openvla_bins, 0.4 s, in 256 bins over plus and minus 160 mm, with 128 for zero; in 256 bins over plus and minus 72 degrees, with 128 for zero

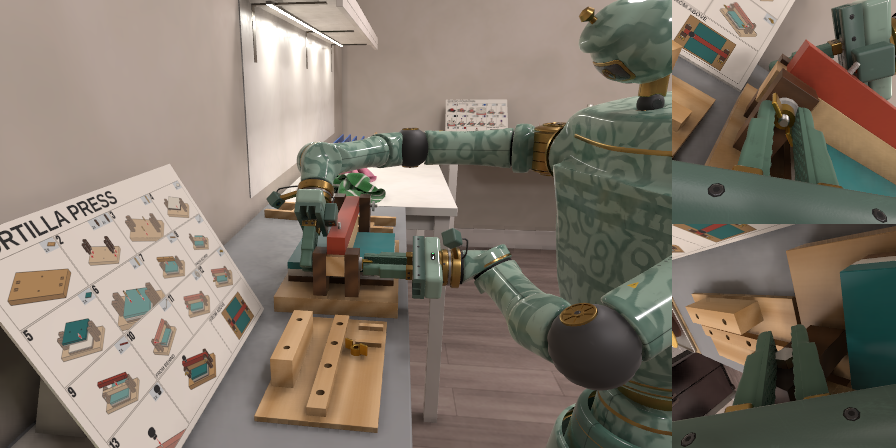R -51 69 853, -8 91 -39, 11 40 91, 14. L 60 71 840, -99 -3 13, 12 -62 78, 16. Base. Camera 397, -1 -96 -29

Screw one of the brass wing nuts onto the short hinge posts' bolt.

128 128 128 128 128 128 69 128 128 128 127 128 128 102 128 128 128
